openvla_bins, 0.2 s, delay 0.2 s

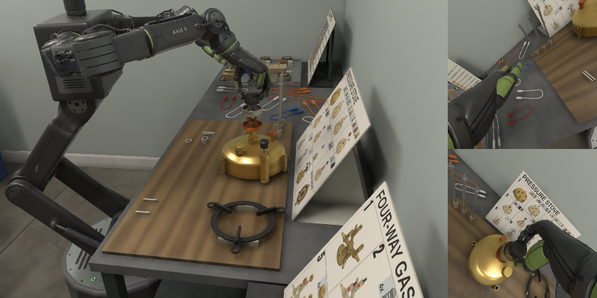R 80 -150 1061, 5 89 46, 100 -4 -4, 36, tips 16 19 124, 24 71 125, 6 70 125, -10 43 56, -22 42 51. L -42 -296 1467, 1 88 47, -98 -8 17, 30, tips 55 -104 74, 27 -144 97, 5 -153 102, -18 -145 97, -40 -123 85. Base. Camera 601, -5 -88 -46

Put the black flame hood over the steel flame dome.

128 131 130 128 128 128 58 128 128 128 128 128 128 128 128 128 128 128 128 128 128 128 128 128 128 128 128 128 79 128 128 128 128 128 128 128 128 128 128 128 128 128 128 128 128 128 128
